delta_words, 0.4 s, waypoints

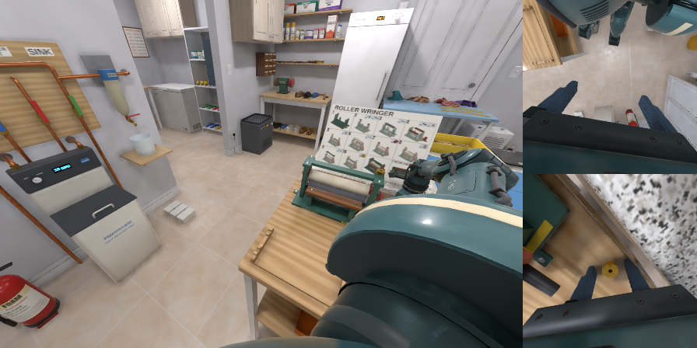R 555 529 496, 0 100 0, 85 0 52, 50. L -241 95 15, 0 100 0, -78 0 -62, 110. Base. Head -39 34. Camera 542, 0 57 82, 100 0 0

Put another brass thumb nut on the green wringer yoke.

R right 0 tipaway 1 close 33 B501500500
